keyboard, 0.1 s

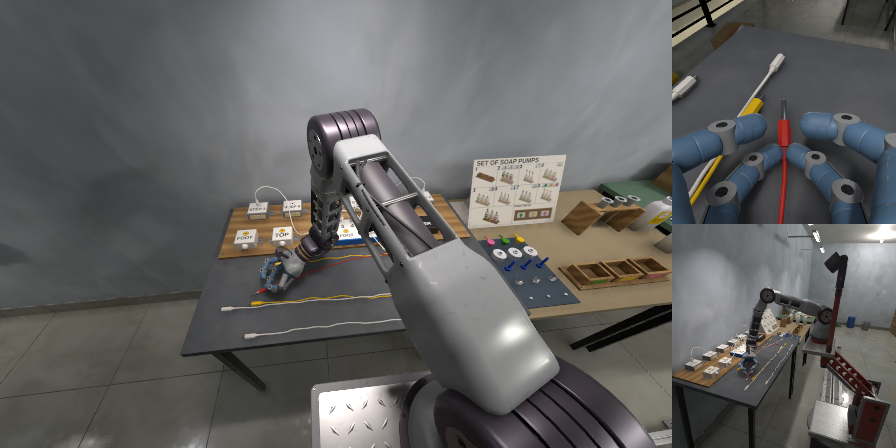R -229 663 385, -76 50 -42, -49 0 87, 22, tips 18 -19 131, 18 19 130, -18 9 149, -18 -9 149. Base. Head -6 45. Camera 692, 0 70 71, 100 0 0

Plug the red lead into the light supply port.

> middle 0 1 -1 ring 0 -2 0
